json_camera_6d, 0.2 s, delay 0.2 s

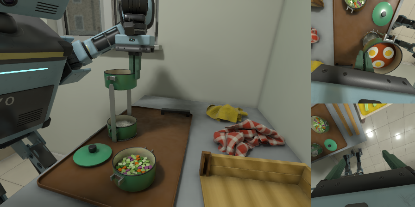R -316 -81 144, -3 94 33, -44 28 -85, 110. L -66 -92 539, -4 94 33, -96 -13 26, 4. Base. Camera 324, 3 -94 -33
{"right": {"position": [-0.316, -0.081, 0.144], "rotation": [0.899, 0.170, -0.403, -0.436, 0.283, -0.854], "gripper": 0.110}, "left": {"position": [-0.066, -0.092, 0.539], "rotation": [-0.287, 0.304, -0.909, -0.957, -0.130, 0.258], "gripper": 0.004}, "base": [0.000, 0.000, 0.000]}

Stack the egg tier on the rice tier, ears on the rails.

{"right": {"position": [-0.316, -0.081, 0.144], "rotation": [0.899, 0.170, -0.403, -0.436, 0.283, -0.854], "gripper": 0.110}, "left": {"position": [-0.069, -0.036, 0.559], "rotation": [-0.288, 0.304, -0.908, -0.957, -0.135, 0.258], "gripper": 0.000}, "base": [0.000, 0.000, 0.000]}
